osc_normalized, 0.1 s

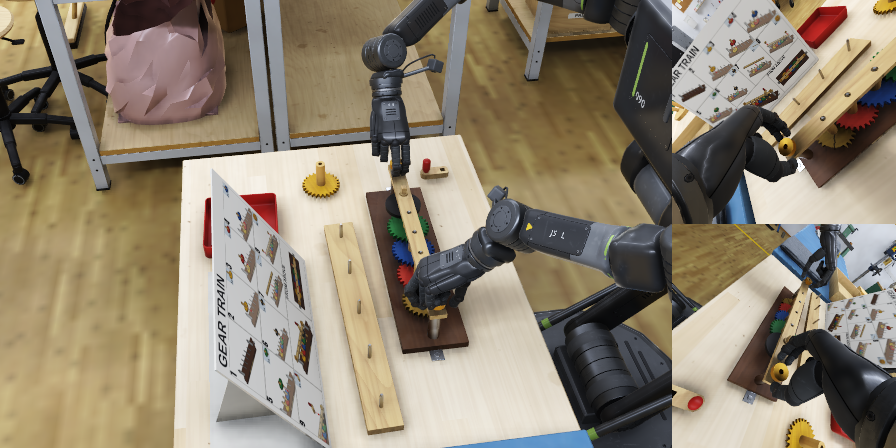R 480 -181 113, -1 -1 -100, 3 100 -1, 36, tips 15 21 124, 24 73 125, 6 72 125, -10 41 64, -22 39 59. L 477 188 111, -1 1 -100, -98 21 2, 36, tips 15 -21 124, 24 -72 125, 6 -72 125, -10 -41 65, -22 -39 59. Base. Camera 734 971 1084, -8 -71 -70, -99 13 -2

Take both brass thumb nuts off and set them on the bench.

[0.002, 0.000, -0.002, -0.001, 0.002, -0.197, 0.25, 0.000, 0.000, 0.000, 0.000, 0.000, 0.000, 0.000, 0.000, 0.000, 0.000, 0.000, 0.000, 0.000, 0.000, 0.000, -0.003, -0.002, -0.005, -0.002, 0.009, -0.200, 0.25, 0.000, 0.000, 0.000, 0.000, 0.000, 0.000, 0.000, 0.000, 0.000, 0.000, 0.006, 0.004, 0.000, 0.000, 0.000, 0.000, 0.000, 0.000]
